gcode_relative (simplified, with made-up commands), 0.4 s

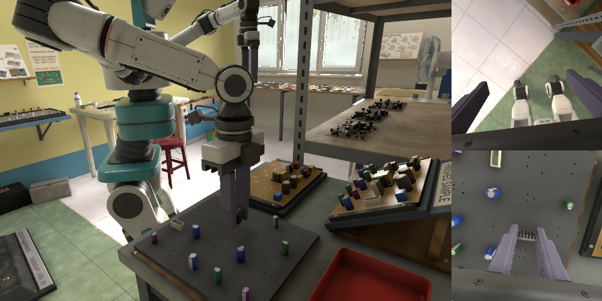R 256 -581 910, 0 0 -100, 75 66 0, 29. L 439 39 1119, 0 0 -100, 0 -100 0, 128. Base. Camera 170 -1041 1217, 14 93 -34, 99 -16 -4

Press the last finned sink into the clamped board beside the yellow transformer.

T1 G91 G1 X18.5 Y24.0 Z32.9 A-0.2 B-0.3 C-27.9 S1.4
